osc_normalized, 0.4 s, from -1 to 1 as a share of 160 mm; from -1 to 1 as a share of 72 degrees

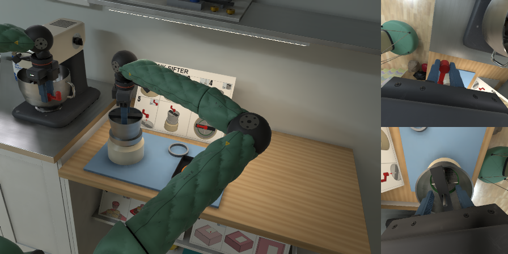R 757 -209 192, 0 0 -100, -100 -6 0, 54. L 735 61 255, 0 0 -100, 97 -25 0, 23. Camera -309 -424 872, 84 -2 -55, 4 -100 9

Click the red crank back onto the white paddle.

[-0.004, -0.001, -0.010, 0.003, 0.000, 0.009, 0.02, -0.002, 0.000, 0.001, 0.000, 0.000, 0.000, 1.00]
